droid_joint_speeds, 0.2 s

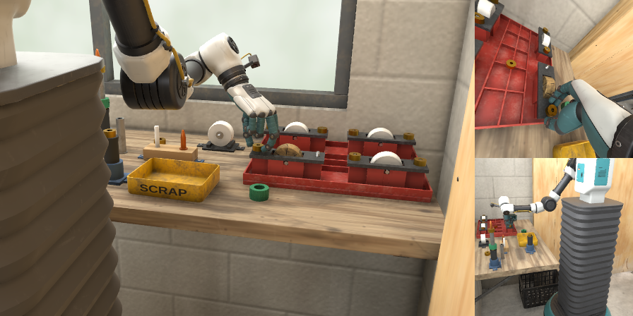R joints 30 3 62 -31 -109 115, 462 -353 84, 0 1 -100, -53 -85 -1, 31, tips 15 23 125, 23 70 126, 6 70 125, -10 40 66, -21 39 60. Torso joints 447. Base. Camera -542 -436 406, 93 12 -34, 13 -99 1

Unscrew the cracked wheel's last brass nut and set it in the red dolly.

[0.01, -0.01, -0.03, -0.02, -0.02, 0.06, 0.67, 0.000, 0.000, 0.000, 0.000, 0.000, 0.000, 0.000, 0.000, 0.000, 0.000, 0.000, 0.000, 0.000, 0.000, 0.000, 0.000, 0.000, 0.000, 0.00]
